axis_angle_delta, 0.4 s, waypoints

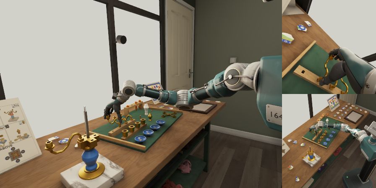R 478 -644 87, 4 -6 -100, 65 -76 7, 96, tips 15 -8 124, 22 103 125, 3 105 125, -12 97 121, -28 97 106. Base. Camera 609 242 399, -33 -93 -19, -94 34 -4

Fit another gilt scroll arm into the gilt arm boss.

position: -1.0 -0.2 2.9; rotation: 0.73 0.43 0.53 0.8; gripper: 7.0; thumb: 0.0 1.8 0.3; index: -0.1 -1.1 0.3; middle: 0.1 -0.8 0.1; ring: 0.0 0.0 0.0; little: 0.0 0.0 0.0
base: 0.0 0.0 0.0
